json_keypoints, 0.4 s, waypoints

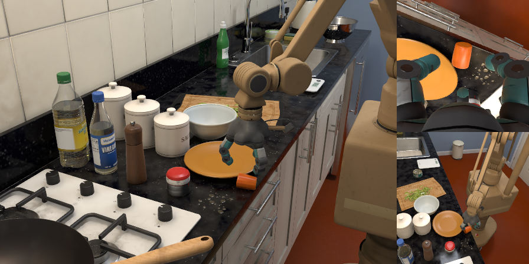R 374 367 89, 0 0 -100, 14 99 0, 75, tips 0 -48 120, 41 24 119, -41 24 119. Camera 28 1304 635, 42 -80 -43, -89 -46 -1
{"arm": {"points": [373.5, 366.8, 209.5, 366.9, 319.8, 89.5, 380.2, 413.5, 89.4], "thumb": [0.0, -48.0, 119.7], "index": [41.2, 23.8, 119.1], "middle": [-41.2, 23.8, 119.1]}}

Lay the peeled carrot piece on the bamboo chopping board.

{"arm": {"points": [372.7, 369.9, 146.2, 366.0, 323.0, 26.1, 379.2, 417.1, 26.3], "thumb": [0.0, -47.5, 119.1], "index": [41.2, 24.4, 119.2], "middle": [-41.2, 24.4, 119.2]}}
